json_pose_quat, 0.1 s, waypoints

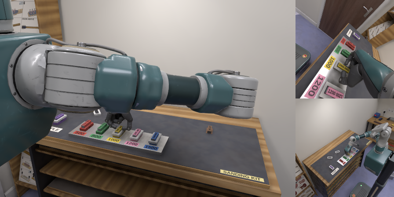R 425 -61 44, 0 1 -100, -1 100 1, 11, tips 17 27 107, 18 64 108, 7 43 74, -10 40 66, -21 39 59. Base. Camera -244 -396 456, 89 29 -36, 32 -95 1
{"arm": {"position": [0.425, -0.061, 0.044], "rotation": [0.001, -0.004, 1.000, 0.004], "gripper": 0.011, "thumb": [0.017, 0.027, 0.107], "index": [0.018, 0.064, 0.108], "middle": [0.007, 0.043, 0.074], "ring": [-0.010, 0.040, 0.066], "little": [-0.021, 0.039, 0.059]}, "base": [0.000, 0.000, 0.000]}

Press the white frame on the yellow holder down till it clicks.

{"arm": {"position": [0.425, -0.062, 0.040], "gripper": 0.008, "thumb": [0.017, 0.031, 0.107], "index": [0.018, 0.063, 0.107], "middle": [0.007, 0.044, 0.074]}}
